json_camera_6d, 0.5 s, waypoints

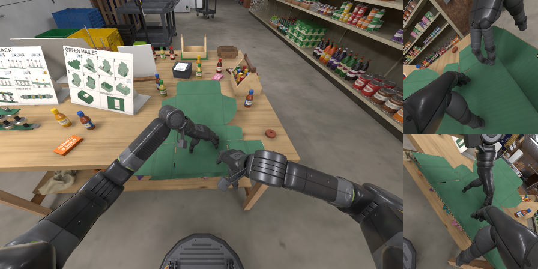R 89 139 539, 0 66 75, -42 -68 60, 96, tips 15 -12 123, 21 101 126, 4 107 125, -13 107 122, -28 104 102. L 7 61 649, 1 65 76, -97 18 -14, 96, tips 16 8 124, 21 -106 124, 4 -106 125, -13 -107 122, -28 -105 102. Base. Head 0 46. Camera 1380, 0 -67 -75
{"right": {"position": [0.089, 0.139, 0.539], "rotation": [-0.906, 0.314, -0.284, -0.423, -0.678, 0.601], "gripper": 0.096, "thumb": [0.015, -0.012, 0.123], "index": [0.021, 0.101, 0.126], "middle": [0.004, 0.107, 0.125], "ring": [-0.013, 0.107, 0.122], "little": [-0.028, 0.104, 0.102]}, "left": {"position": [0.007, 0.061, 0.649], "rotation": [0.225, 0.739, -0.636, -0.974, 0.179, -0.136], "gripper": 0.096, "thumb": [0.016, 0.008, 0.124], "index": [0.021, -0.106, 0.124], "middle": [0.004, -0.106, 0.125], "ring": [-0.013, -0.107, 0.122], "little": [-0.028, -0.105, 0.102]}, "base": [0.000, 0.000, 0.000], "head": [0.000, 0.801]}

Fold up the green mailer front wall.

{"right": {"position": [0.087, 0.138, 0.540], "rotation": [-0.906, 0.313, -0.283, -0.423, -0.677, 0.602], "gripper": 0.096, "thumb": [0.015, -0.012, 0.123], "index": [0.021, 0.105, 0.124], "middle": [0.004, 0.106, 0.125], "ring": [-0.013, 0.107, 0.122], "little": [-0.028, 0.104, 0.102]}, "left": {"position": [0.001, 0.071, 0.655], "rotation": [0.225, 0.728, -0.648, -0.974, 0.148, -0.172], "gripper": 0.083, "thumb": [0.016, 0.007, 0.124], "index": [0.022, -0.107, 0.124], "middle": [0.006, -0.088, 0.127], "ring": [-0.013, -0.107, 0.122], "little": [-0.028, -0.104, 0.102]}, "base": [0.000, 0.000, 0.000], "head": [0.001, 0.800]}
